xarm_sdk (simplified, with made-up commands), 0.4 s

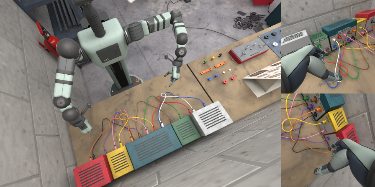R 487 -283 319, -40 -20 -90, 90 8 -42, 48, tips 12 -2 105, 13 81 105, 5 36 62, -8 34 55. L 413 292 253, -5 -58 -81, -100 9 0, 48, tips 12 2 104, 12 -80 105, 5 -37 62, -9 -33 55. Base. Camera 731 17 1092, -35 7 -93, 40 91 -8
right.set_servo_cartesian([487.2, -283.1, 318.6, -155.0, 8.6, 99.0])
right.set_gripper_position(509)
right.move_thumb(12.3, -2.4, 104.8)
right.move_index(12.7, 80.6, 105.3)
right.move_middle(5.2, 36.4, 62.2)
right.move_ring(-8.3, 33.7, 55.4)
left.set_servo_cartesian([412.9, 291.6, 253.4, -179.8, -35.6, -95.1])
left.set_gripper_position(507)
left.move_thumb(12.1, 2.0, 104.5)
left.move_index(12.3, -80.4, 105.4)
left.move_middle(5.5, -36.8, 62.5)
left.move_ring(-8.6, -33.4, 55.3)
base.move(0.0, 0.0, 0.0)

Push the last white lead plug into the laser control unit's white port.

finish()
